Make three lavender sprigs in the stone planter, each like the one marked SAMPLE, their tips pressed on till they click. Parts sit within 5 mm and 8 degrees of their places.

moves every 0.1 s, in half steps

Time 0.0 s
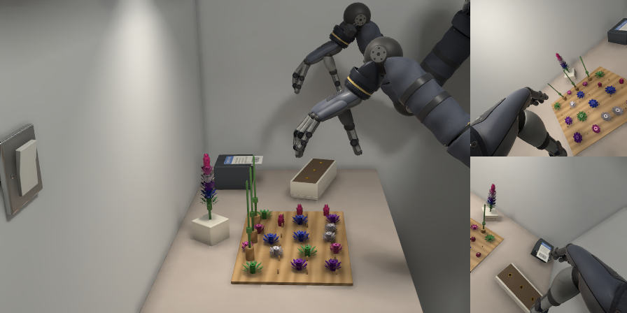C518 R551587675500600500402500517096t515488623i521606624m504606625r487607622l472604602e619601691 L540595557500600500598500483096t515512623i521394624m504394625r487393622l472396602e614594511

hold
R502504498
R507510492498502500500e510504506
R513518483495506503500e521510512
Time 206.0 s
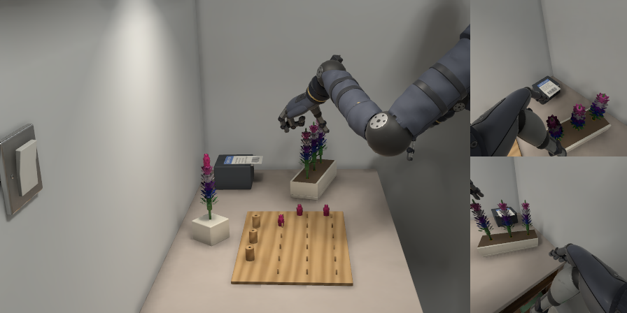C518 R607636678455586478452497587096t515488623i521606624m504606625r487607622l472604602e721603678 L540611664519590539590500456096t515511623i523396625m506397626r490461564l479461557e572588558

hold
L500490498498500500500r500500502
L500472492497498503500m500499500r500499501
L496482474493494506500
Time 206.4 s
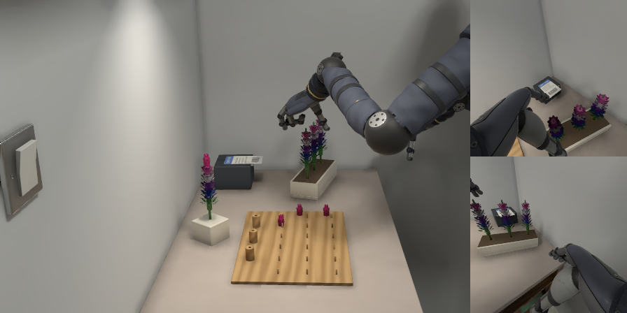C518 R607636679455586478452497587096t515488623i521606624m504606625r487607622l472604602e721603678 L540609663518591538590500457096t515512623i524395625m506394626r490460566l479461559e571587558

L492522446486488511500
L488556427479484515500t500492502i500509501m500508500
L487566423477482517500t500489502i500513501m500512500e517508457
L488570427479482517500t500489501i500512500m500511500e520508459
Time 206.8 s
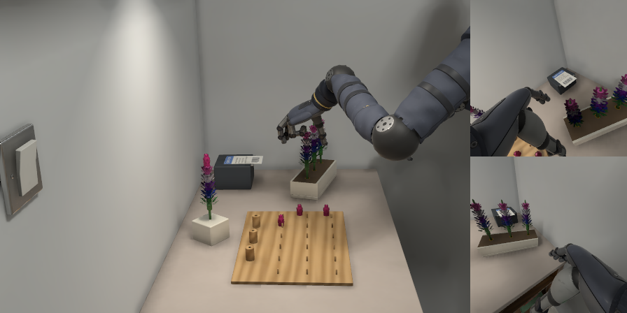C518 R607636678455586478452497587096t515488623i521606624m504606625r487607622l472604602e721603679 L537618649504596526594505467088t515505625i524404626m506401625r490460566l479461559e574588549

L488572429479484515500t500490500i500510500m500512500
L488574429479484515500t500491500i500511500m500512500
L486574429481484515500t500491500i500511500m500512500
L489574439483486514500t500490500i500510500m500512500
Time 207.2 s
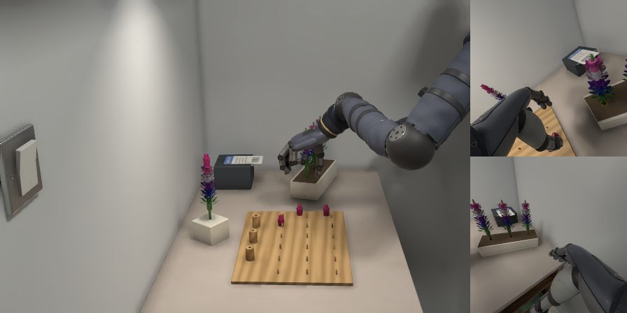C518 R607636679455586478452497587096t515488623i521606624m504606625r487607622l472604602e721603679 L534634633491599511597512477061t515493625i524418626m506416626r490460566l479461559e579591542

L491574451484488512500t500491500i500512500m500512500
L495564468490492508500t500491500i500513500m500512500e516512497
L499544486t500491500i500506500m500511500
L499524496t500490500i500506500m500506500
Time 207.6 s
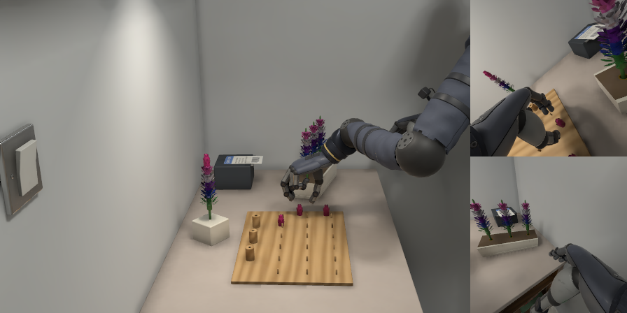C518 R607636679455586478452497587096t515488623i521606624m504606625r487607622l472604602e721603679 L532648625484599503597516482035t515482625i524432626m506432626r490460566l479461559e583594540

Lt500492500i500502500m500501500
Lt501496499i500505499m500504499r500500499
Lt500496500i500501500m500502500r499500500
Lt500496499i500502499m500502499
